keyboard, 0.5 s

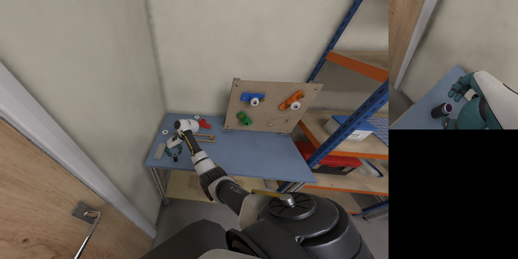R -120 648 493, 0 100 0, -99 0 -15, 35, tips 15 22 124, 23 72 125, 6 72 125, -10 40 66, -21 39 60. Base. Head -30 42. Camera 1544, 0 67 74, 100 0 0

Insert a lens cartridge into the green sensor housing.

> d1 f7
